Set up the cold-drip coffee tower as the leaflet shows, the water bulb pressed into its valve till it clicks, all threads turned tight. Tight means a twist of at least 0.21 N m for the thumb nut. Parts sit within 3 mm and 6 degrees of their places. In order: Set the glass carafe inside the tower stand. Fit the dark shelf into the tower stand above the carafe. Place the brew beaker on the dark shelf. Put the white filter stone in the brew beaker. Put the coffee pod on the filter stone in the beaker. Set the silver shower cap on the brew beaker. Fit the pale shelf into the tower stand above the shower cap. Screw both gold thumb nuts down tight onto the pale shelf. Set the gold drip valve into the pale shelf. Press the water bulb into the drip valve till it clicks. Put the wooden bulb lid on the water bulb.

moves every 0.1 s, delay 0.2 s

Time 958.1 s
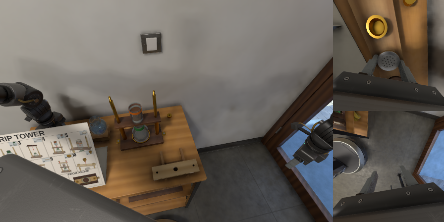C550 R629660316500600500581500558062e639557265 L367678360500600500533500594057e366563316 E521549

L500489500500500500490
L505479502
L513470504
L523464507
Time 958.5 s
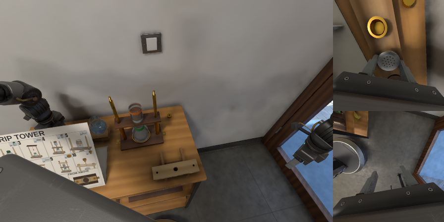C550 R629660316500600500581500558062e639557265 L368674360500600500533500594057e364561314 E521549

L533462510
L539461512
L542462513
L543463514499501500500
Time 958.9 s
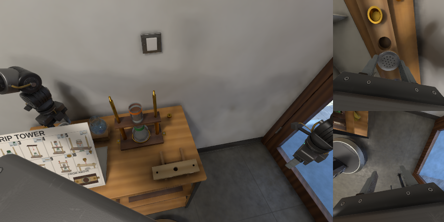C550 R629660316500600500581500558062e639557265 L377661363500600501533499594057e363557313 E521549

L545465514
L546467514
L547470513
L550472513500501500500e523486525
